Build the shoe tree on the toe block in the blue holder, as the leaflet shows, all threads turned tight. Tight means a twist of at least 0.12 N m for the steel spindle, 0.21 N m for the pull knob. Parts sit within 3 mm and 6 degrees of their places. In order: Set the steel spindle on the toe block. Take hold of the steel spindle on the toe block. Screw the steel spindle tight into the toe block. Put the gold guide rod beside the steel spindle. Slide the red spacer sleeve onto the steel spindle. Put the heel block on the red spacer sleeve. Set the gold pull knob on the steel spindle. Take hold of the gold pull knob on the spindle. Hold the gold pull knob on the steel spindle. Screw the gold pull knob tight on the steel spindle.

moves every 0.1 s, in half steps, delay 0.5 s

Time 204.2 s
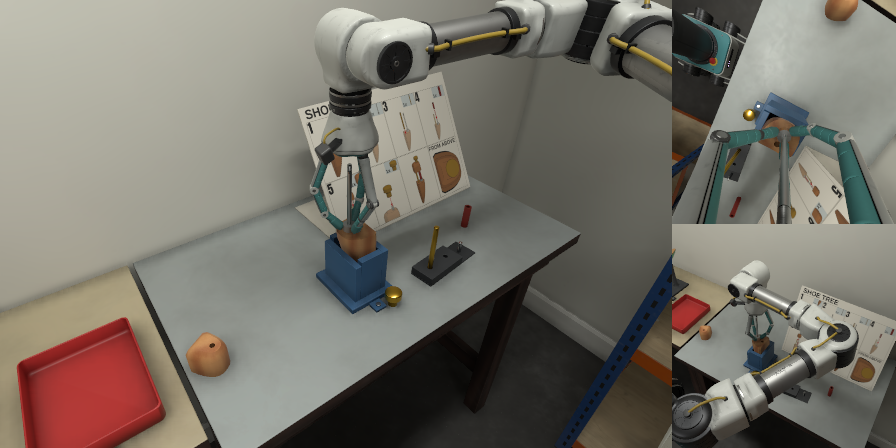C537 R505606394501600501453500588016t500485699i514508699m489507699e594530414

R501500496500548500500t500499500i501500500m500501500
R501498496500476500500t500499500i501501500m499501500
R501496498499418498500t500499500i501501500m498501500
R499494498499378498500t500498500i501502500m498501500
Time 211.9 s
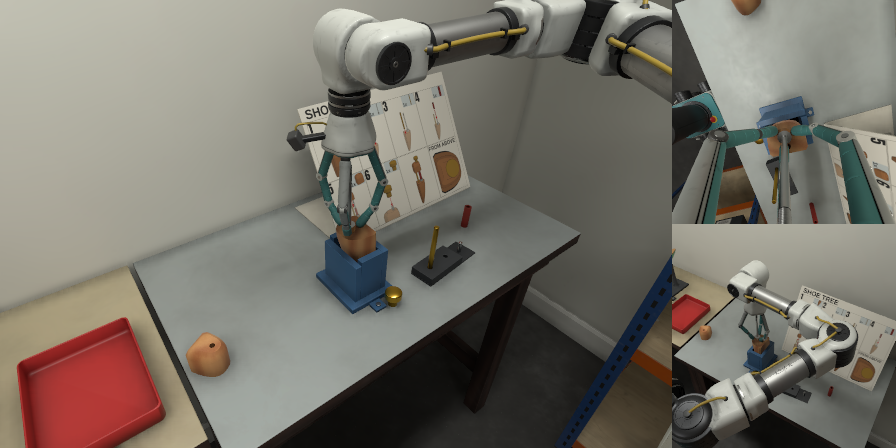C537 R505606394501600501508499600025t500482699i516510699m484510699e593530413

R499496498498352499500m499501500
R499496498499352498500
R501496496499352498500e502508501
R499498496499350498500
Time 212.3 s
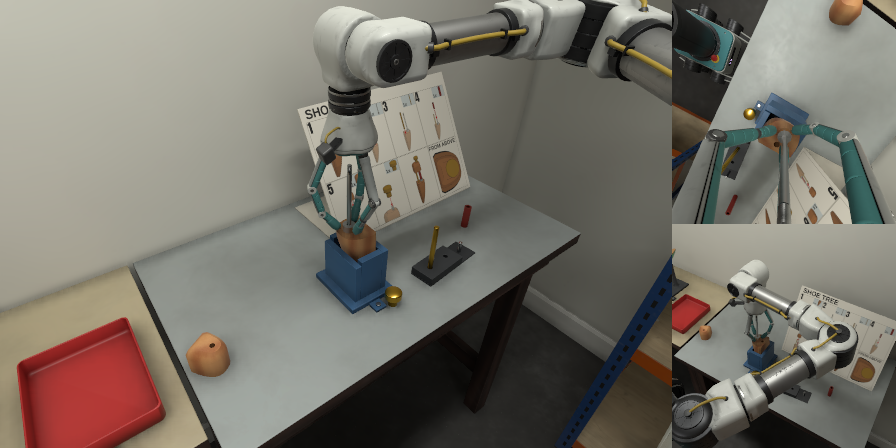C537 R505605394501600501433500575027t500480699i517510699m483510699e593532414

R499498496499350498500
R499498496498350499500e502510501
R501496498498350499500
R501496498499352498500
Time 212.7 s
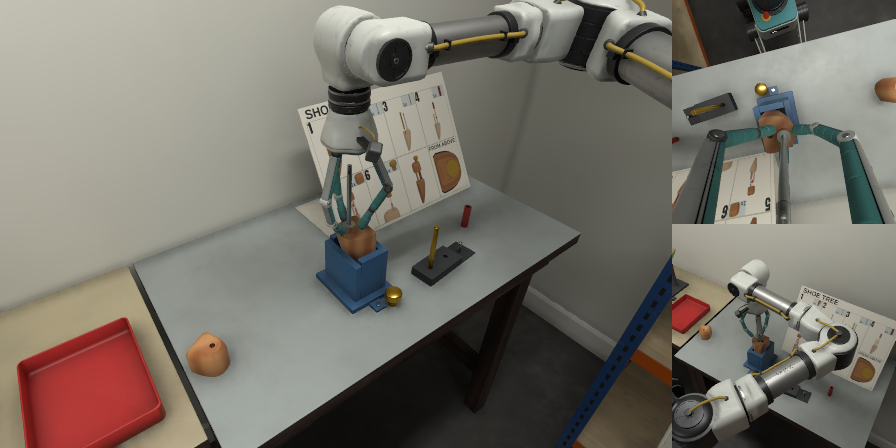C537 R505605394501600501400501503028t500480700i517510699m482510700e593533414

R501496498499352498500e500508500
R499498496499352498500
R499498496499350498500
R499500496498350499500e502510501
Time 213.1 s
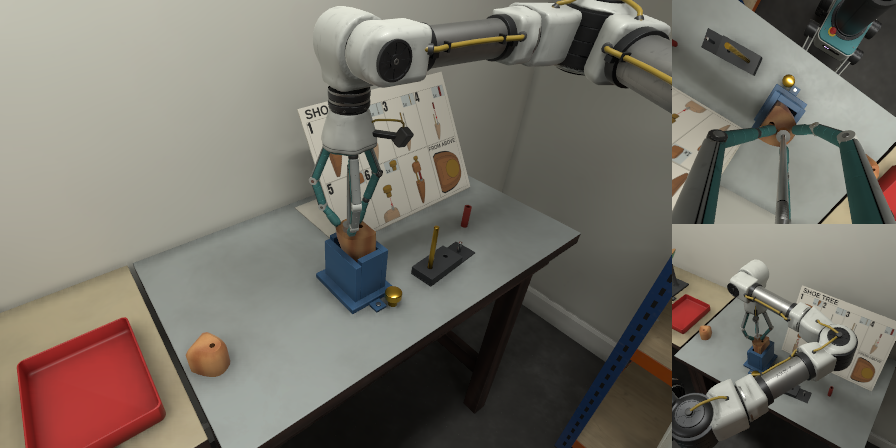C537 R505605394501600501430501429028t500480700i517510699m482511700e593535414

R499502498498350499500
R499502498498352499500
R499502498499352498500e504508501
R499502498500352500500t500503500i498499500m502499500
